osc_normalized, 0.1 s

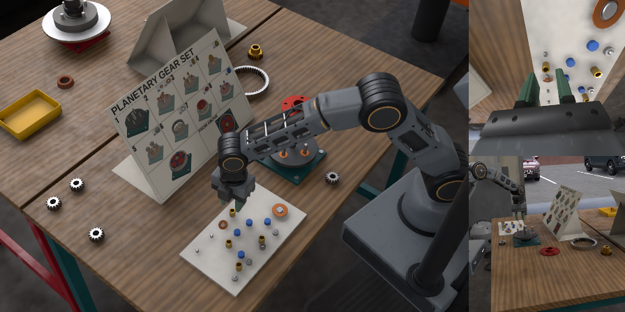R 375 403 72, 0 -1 -100, -94 -33 0, 31. Base. Camera -256 920 1189, 50 -42 -76, -63 -77 0

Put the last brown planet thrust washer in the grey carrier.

[-0.019, 0.084, -0.034, 0.004, 0.003, -0.008, 0.33, 0.000, 0.000, 0.000]
